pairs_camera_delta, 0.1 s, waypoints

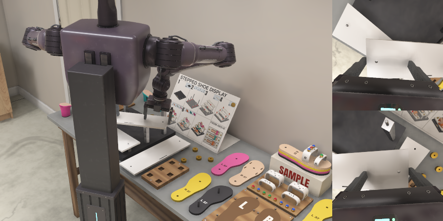R -44 43 1886, -10 80 59, 97 21 -12, 110. L -300 15 1939, 12 89 44, 97 -1 -25, 110. Base. Camera 1106, 1 -88 -48

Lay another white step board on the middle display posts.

R: position x=-50 y=+1 z=-5 rotation rx=+0.3 ry=+11.4 rz=+6.7 | L: position x=-22 y=-27 z=+45 rotation rx=+0.0 ry=+12.3 rz=+5.9 | base forward=+0 left=+0 turn_left=+0.0
